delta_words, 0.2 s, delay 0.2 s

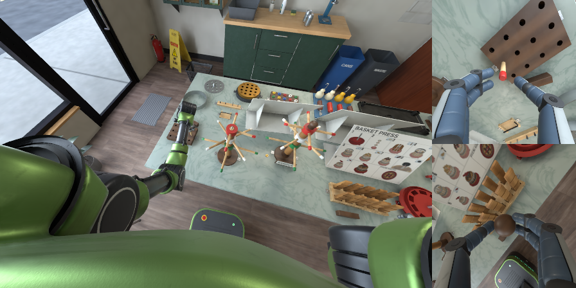R 786 684 14, 29 84 46, 41 33 -85, 28, tips 0 -23 145, 12 22 146, -12 22 146. L -178 773 582, 0 100 -1, -49 1 87, 34, tips 0 26 146, 12 -25 147, -12 -25 147. Base. Camera 898, 0 87 50, 100 0 0

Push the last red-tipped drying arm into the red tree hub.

R right 0 tipaway 0 close 15t500521492i500485495m500484495 L left 1 down 14 tipaway 0 close 1t500499500i500500500m500500500 B500500500
